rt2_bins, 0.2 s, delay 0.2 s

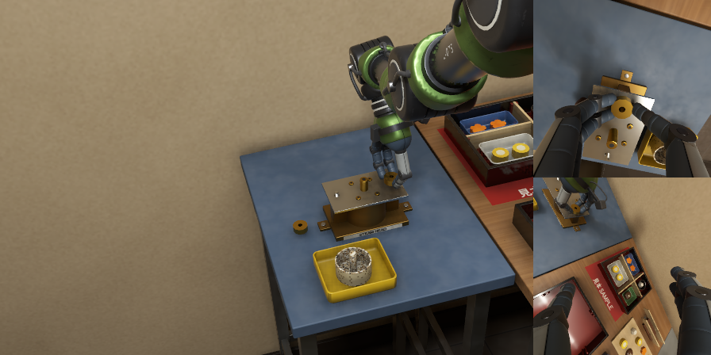R 583 69 311, 58 33 -75, 81 -11 58, 126, tips 0 -75 146, 12 74 147, -12 74 147. L 594 327 94, 2 1 -100, -89 -45 -2, 19, tips 0 21 145, 12 -16 146, -12 -16 146. Base. Camera -458 370 965, 76 15 -63, 10 -99 -11

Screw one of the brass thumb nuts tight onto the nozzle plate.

0 128 128 128 128 128 128 0 128 128 128 128 128 128 128 128 128 128 128 128 128 128 99 249 128 127 128 128 128 128 128 129 128 128 128 128
